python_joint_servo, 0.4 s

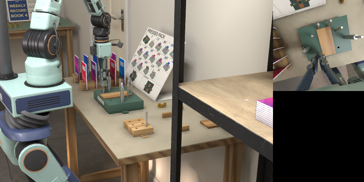R joints -36 21 -8 129 5 30 32, 351 171 96, 1 -1 -100, -13 -99 1, 6. Torso joints 362. Camera -421 -1491 662, 47 82 -32, 87 -49 0
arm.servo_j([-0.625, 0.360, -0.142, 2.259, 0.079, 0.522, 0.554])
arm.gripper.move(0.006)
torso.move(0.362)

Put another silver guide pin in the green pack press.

arm.servo_j([-0.618, 0.364, -0.138, 2.259, 0.084, 0.526, 0.546])
arm.gripper.move(0.023)
